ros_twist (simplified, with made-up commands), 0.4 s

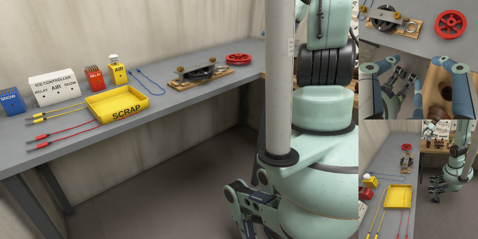R 308 -177 980, 44 33 -83, -1 -93 -38, 72, tips 0 -51 147, 35 20 147, -35 20 147. Base. Camera -373 559 1180, 78 -32 -53, -42 -90 -8

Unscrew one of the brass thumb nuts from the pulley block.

twist: {linear: {x: 0.141, y: 0.122, z: -0.039}, angular: {x: -0.18, y: 0.65, z: -0.33}}
gripper: {position: 0.052}
thumb: {thumb_x: 0.000, thumb_y: 0.017, thumb_z: -0.002}
index: {index_x: -0.011, index_y: -0.005, index_z: -0.005}
middle: {middle_x: 0.011, middle_y: -0.005, middle_z: -0.005}
cmd_vel: {linear: {x: 0.000, y: 0.000}, angular: {z: 0.000}}
